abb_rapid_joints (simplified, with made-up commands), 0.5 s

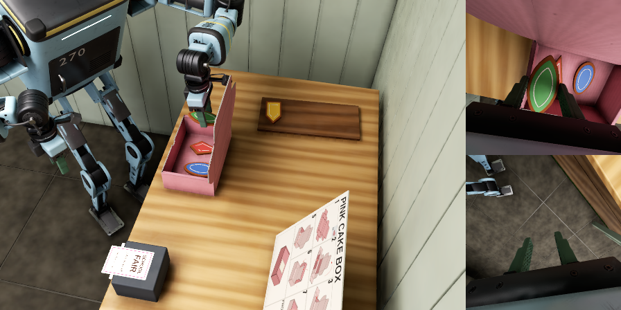R joints 127 67 -96 126 95 -90 -31, 405 -298 161, 0 0 -100, 100 0 0, 40. L joints 110 29 -84 99 78 -96 102, 524 131 121, 9 8 -99, 55 -83 -1, 53. Torso joints 408. Base. Camera 1289 -510 1118, -46 45 -77, 71 71 -1
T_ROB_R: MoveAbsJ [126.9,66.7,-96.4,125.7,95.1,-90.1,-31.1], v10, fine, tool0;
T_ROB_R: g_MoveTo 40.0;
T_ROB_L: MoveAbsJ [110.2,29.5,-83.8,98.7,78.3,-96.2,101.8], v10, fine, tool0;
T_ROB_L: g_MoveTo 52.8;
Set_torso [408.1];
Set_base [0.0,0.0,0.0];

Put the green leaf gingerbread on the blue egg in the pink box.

T_ROB_R: MoveAbsJ [127.1,66.7,-96.3,125.8,95.2,-90.1,-31.0], v10, fine, tool0;
T_ROB_L: MoveAbsJ [112.1,11.1,-86.2,77.8,71.4,-94.7,99.3], v300, fine, tool0;
T_ROB_L: g_MoveTo 48.0;
Set_base [0.2,0.1,0.0];
